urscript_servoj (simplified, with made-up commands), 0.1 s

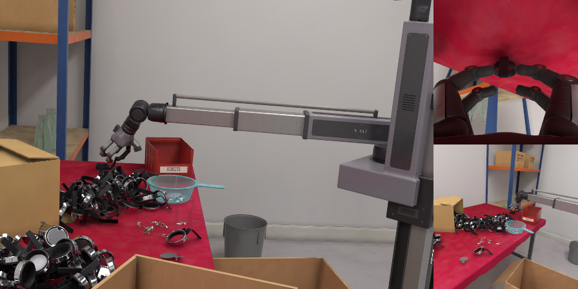R joints -36 237 239 -15 -61 -61, 956 581 48, 52 10 -85, -18 98 0, 30, tips 18 -23 130, 18 23 131, -18 23 130, -18 -23 130. Torso joints 646. Camera -774 2070 606, 61 -76 -20, -77 -64 7
servoj([-0.6215, 0.237, 0.239, -0.2574, -1.0671, -1.0630])
rq_move(195)
set_thumb([0.018, -0.023, 0.130])
set_index([0.018, 0.023, 0.131])
set_middle([-0.018, 0.023, 0.130])
set_ring([-0.018, -0.023, 0.130])
set_torso([0.646])

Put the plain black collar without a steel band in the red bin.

servoj([-0.6219, 0.237, 0.238, -0.2609, -1.0618, -1.0612])
set_thumb([0.018, -0.023, 0.131])
set_torso([0.642])
